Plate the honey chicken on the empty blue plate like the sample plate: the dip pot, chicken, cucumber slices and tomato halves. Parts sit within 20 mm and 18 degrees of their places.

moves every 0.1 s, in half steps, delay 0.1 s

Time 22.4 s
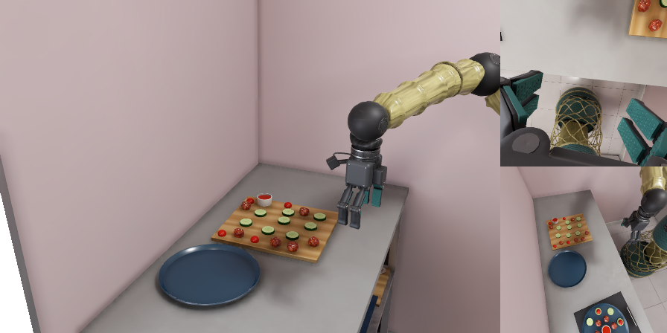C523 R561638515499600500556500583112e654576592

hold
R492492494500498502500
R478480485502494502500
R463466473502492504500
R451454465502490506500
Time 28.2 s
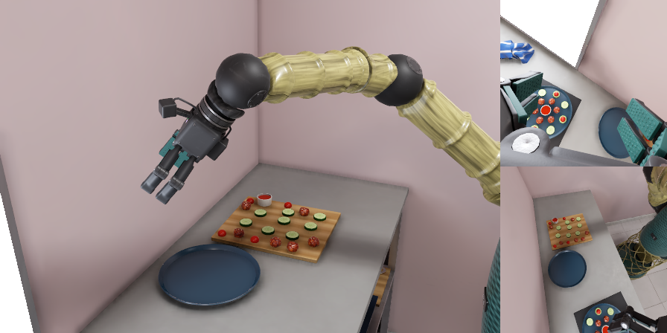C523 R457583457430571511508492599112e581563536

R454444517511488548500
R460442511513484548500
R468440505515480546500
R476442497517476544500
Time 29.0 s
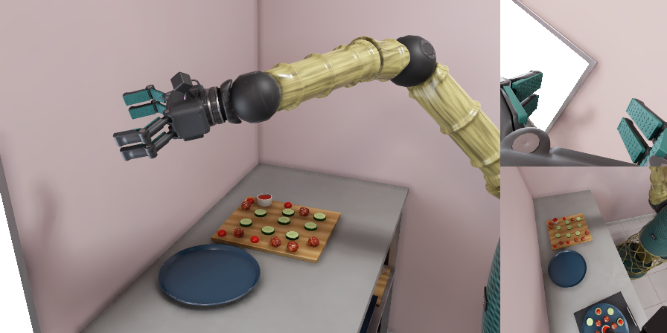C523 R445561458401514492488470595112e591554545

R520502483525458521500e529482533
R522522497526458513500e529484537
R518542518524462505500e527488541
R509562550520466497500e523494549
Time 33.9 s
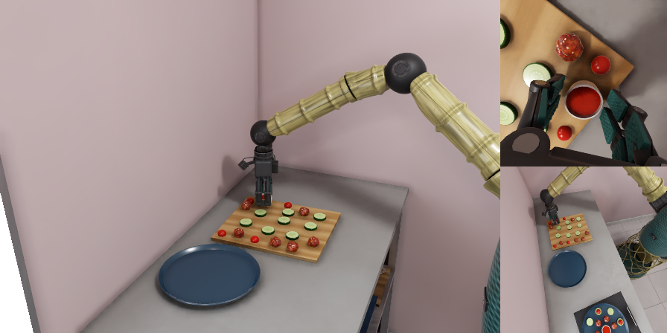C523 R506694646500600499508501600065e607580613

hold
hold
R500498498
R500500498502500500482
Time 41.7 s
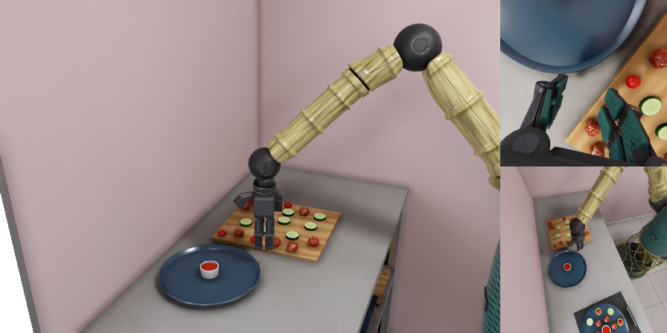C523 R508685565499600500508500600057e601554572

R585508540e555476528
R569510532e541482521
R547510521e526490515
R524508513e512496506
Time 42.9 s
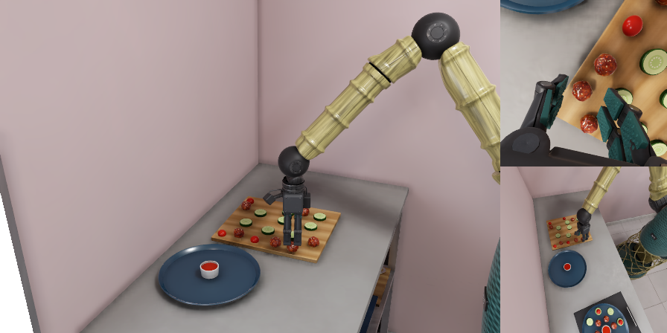C523 R526688574500600500508500600049e614548580

R502532498
R502526500
R500518500
hold
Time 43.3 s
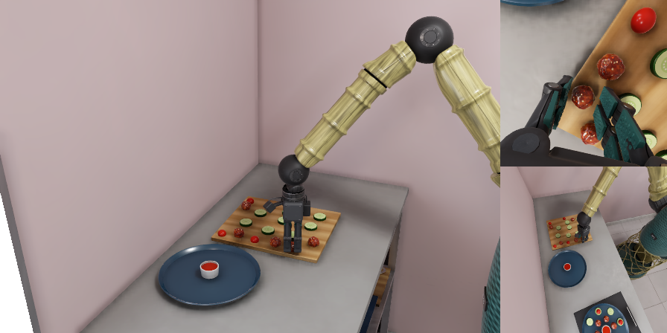C523 R526694574500600500508500600044e610550580

R500504498
hold
hold
R500498500
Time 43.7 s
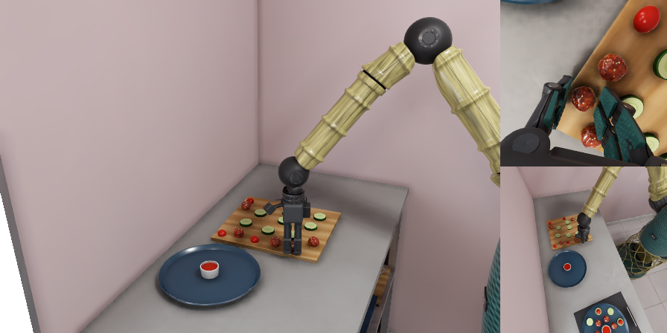C523 R526695573500600500508500600044e609551579

R500498500500500500484
hold
hold
hold
R500484500
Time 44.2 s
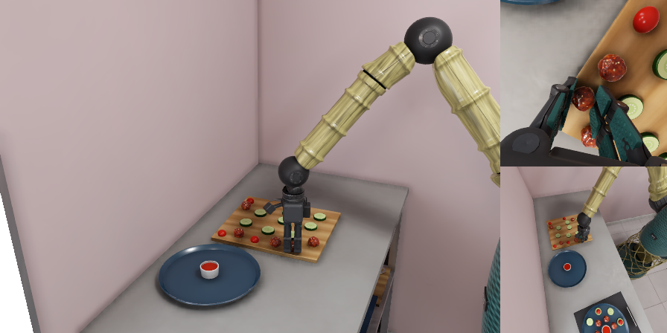C523 R526695574500600500508500600031e609551579

R500454500
R486442488500502500500
R459456469500504500500
R433478452500506500500
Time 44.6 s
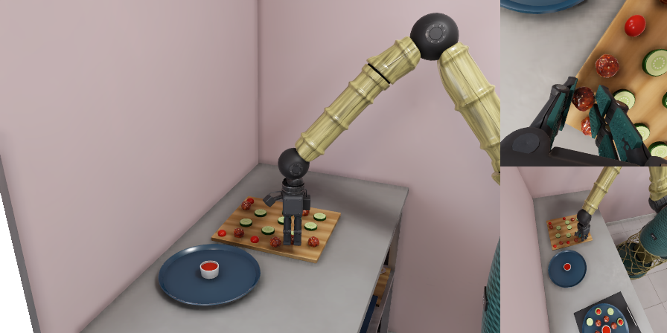C523 R525688573500600500508500600031e613548578

R419490444500508500500
R418492442500508500500
R420494442500508500500
R418500440500508500500
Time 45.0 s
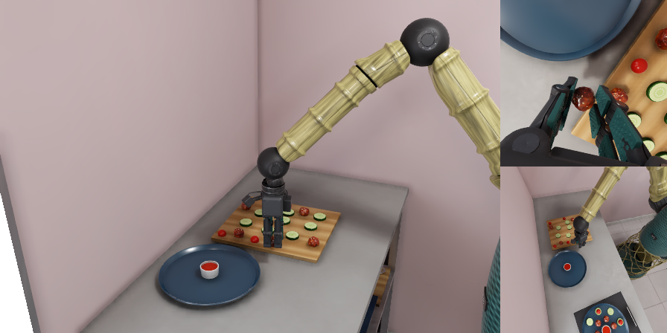C523 R508684560500600500514500599031e600552567

R418504440500510500500
R418504440500508502500e443538458
R418508442500508502500e445542460
R429512450500508502500e449540463
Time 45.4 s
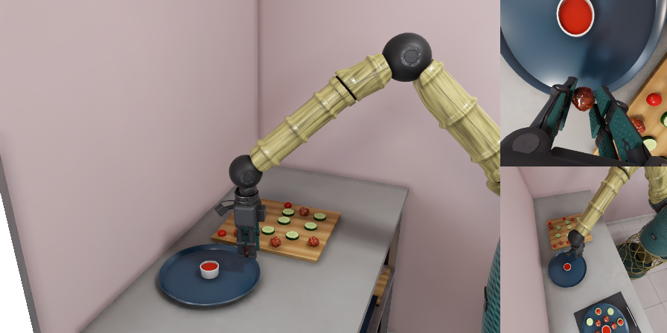C523 R492684549501600500520500598031e590558559

R445516460500508502500
R467510475
R486504490
hold
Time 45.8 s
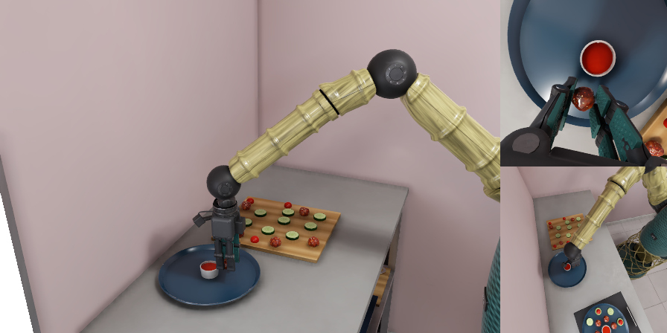C523 R480687540501600500525500597031e581566552

hold
R502516502
R504534500
R504542500
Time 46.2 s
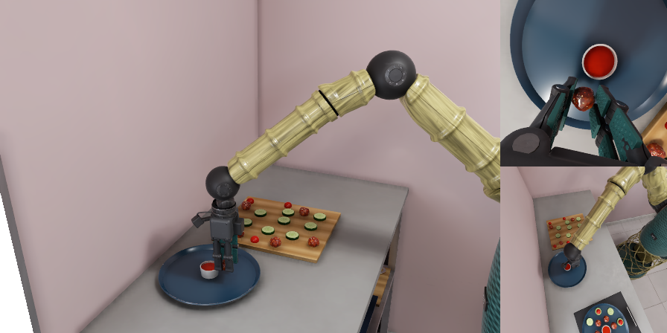C523 R480689540500600500525500597031e580567552

R500536500
R500524500
R500514498
R500506498
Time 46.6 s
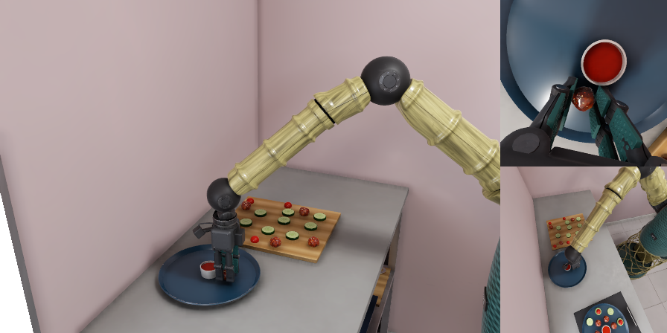C523 R480696540500600500525500597031e578570552

hold
R500502500
hold
R500502500500500500514
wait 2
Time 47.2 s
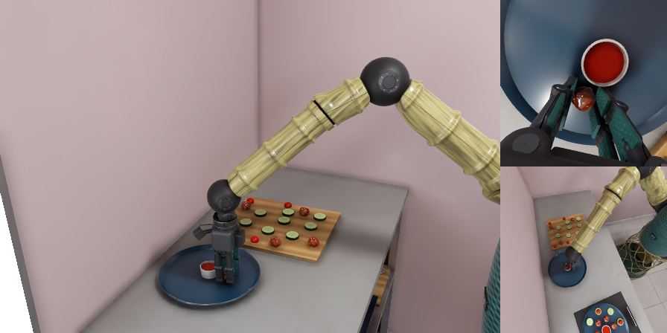C523 R480697540500600500525500597031e578570552

hold
hold
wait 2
R500468500
R502440502
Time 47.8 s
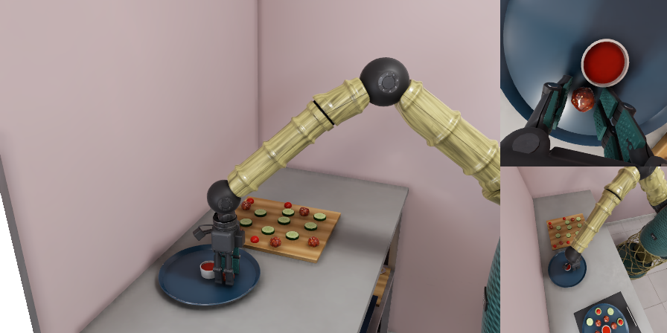C523 R480697540500600500525500597045e577570552

R512444514
R523470533
R535486553
R546486567e541474549
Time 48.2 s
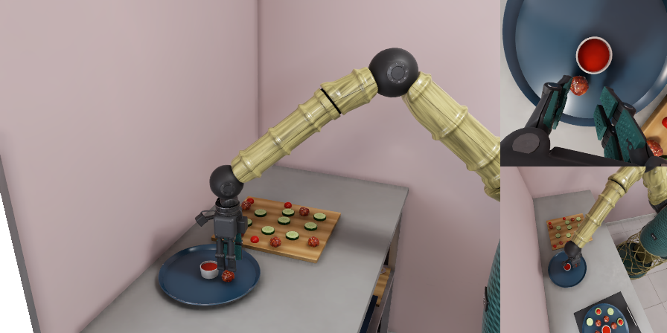C523 R483687544500600500525500597045e585563555

R558484580e548472559
R562486588
R564490590
R564492590
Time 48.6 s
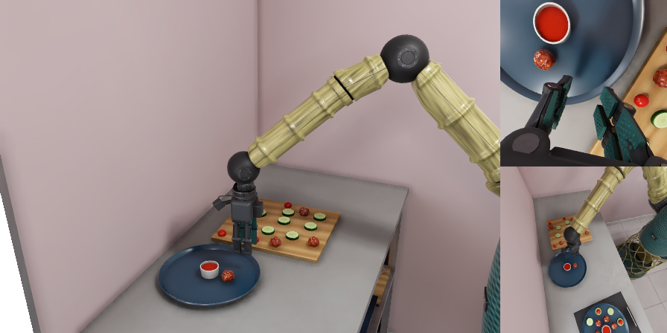C523 R494684560500600500525500597045e592558565

R564494590
R564496590
R564498590e552490559
R562498590
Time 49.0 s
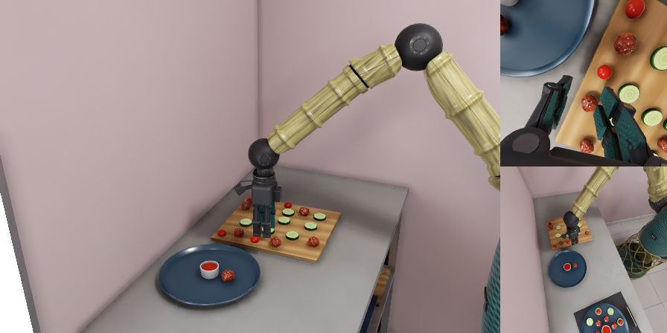C523 R507683579500600500525500597045e604554577

R564502592
R562502590
R562502588
R562504588
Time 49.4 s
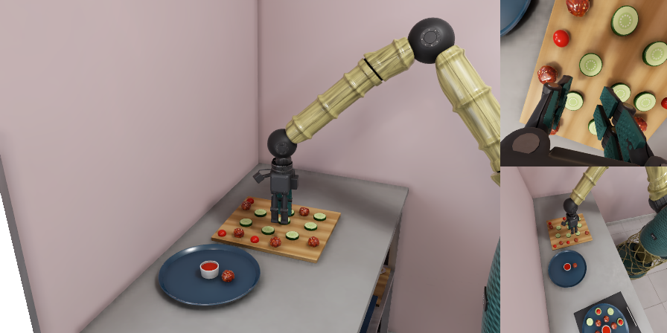C523 R522683601499600500525500597045e618552591

R558508584e549506549
R552510573
R544510561
R537510551
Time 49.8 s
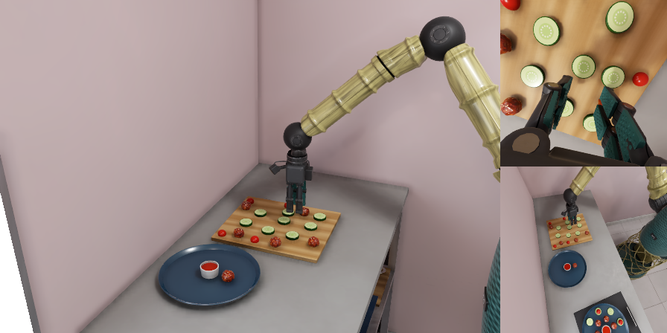C523 R534685619500600500525500597045e628554601

R527512537500500500500
R519512527
R510506514
hold
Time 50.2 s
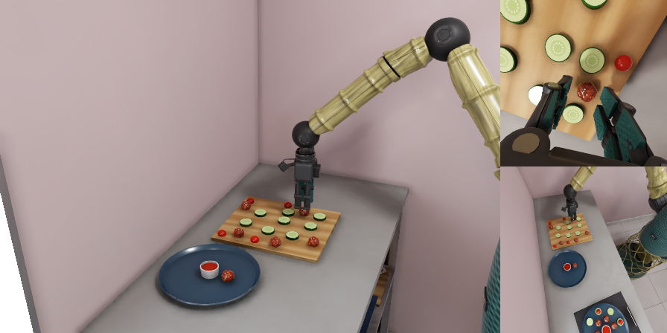C523 R539688626499600500525501597045e631555604

hold
hold
hold
hold
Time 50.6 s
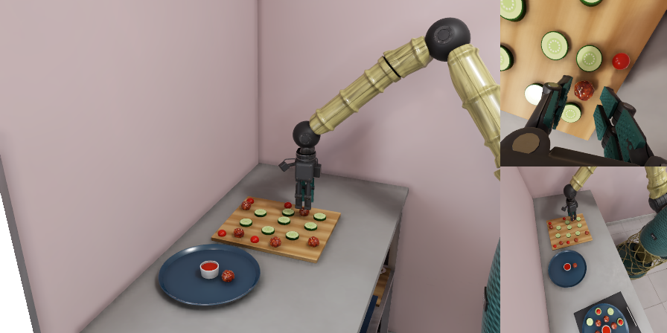C523 R539688627500600500525500597045e631555605

hold
R500500498
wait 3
R500512500
R500526502
R500532502
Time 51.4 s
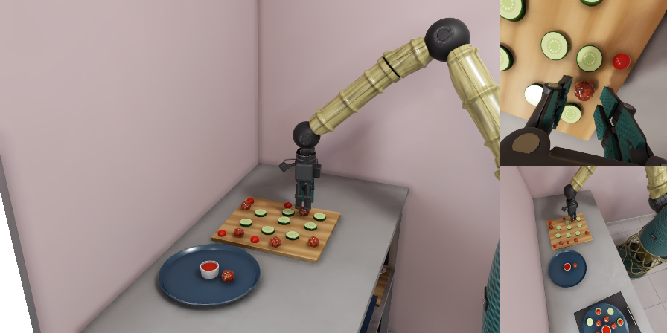C523 R539689627499600500525500597045e630555605

R500528500
R500520498
R500512498
hold
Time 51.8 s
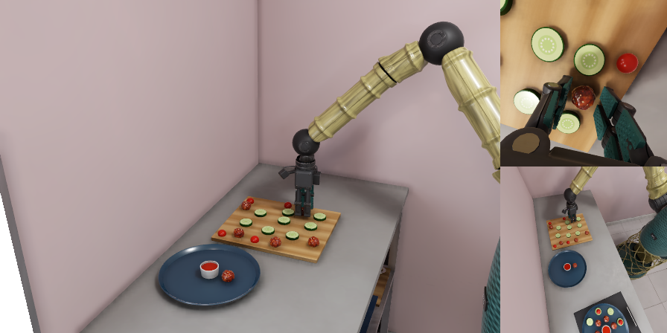C523 R539695627500600500525500597045e627558606

hold
hold
hold
R500500498500500500484
hold
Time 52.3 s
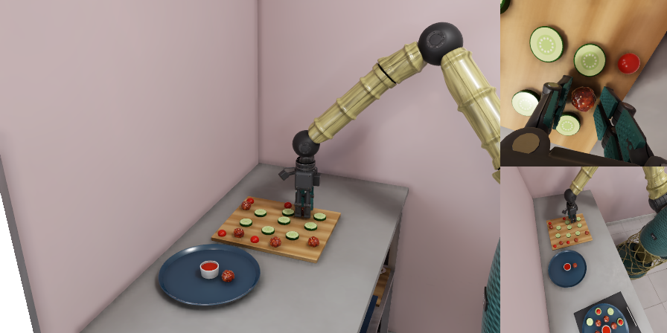C523 R539695627500600500525500597045e627558606

hold
hold
R500494500
R500468500
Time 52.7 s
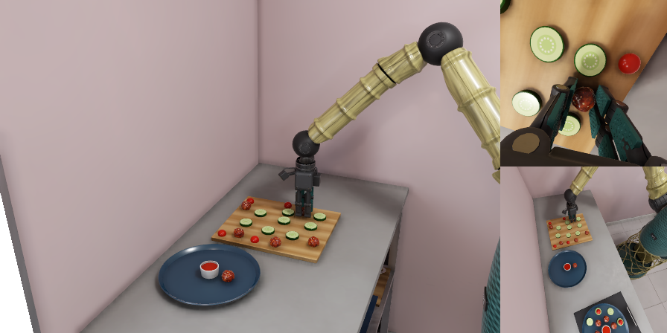C523 R539696627500600500525500597030e627558606

R498444498e526480493
R486448484500494500500e514484490
R473470467500488498500e494494488
R455486449500484498500
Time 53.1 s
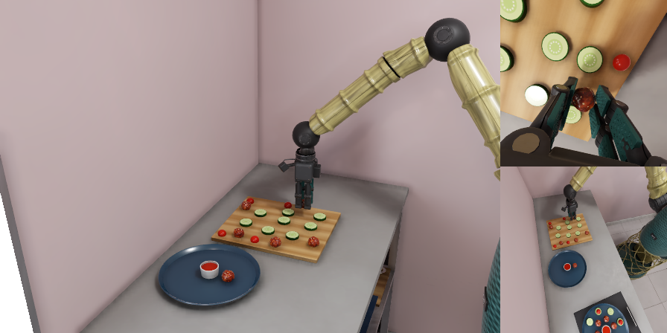C523 R538686625499600500522500598030e629555604

R446490436500482500500
R436486422500480502500
R430488414500480500500
R426494412500480500500
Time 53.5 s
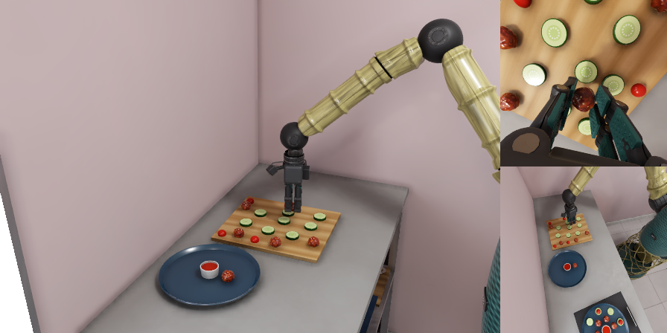C523 R526684610500600500508500600030e620555597

R424496414500480500500e445514468
R426498414500480502500e445516470
R428498414500480502500e445516466
R428500412498480500500
